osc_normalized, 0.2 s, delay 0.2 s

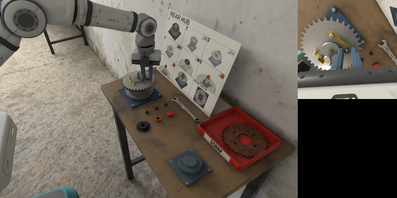R 738 107 96, -1 0 -100, 86 -51 0, 18. Base. Camera 498 -594 605, 25 72 -65, 93 -36 -4

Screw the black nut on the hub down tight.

[0.013, 0.005, -0.002, 0.002, 0.002, 0.709, 0.67, 0.000, 0.000, 0.000]
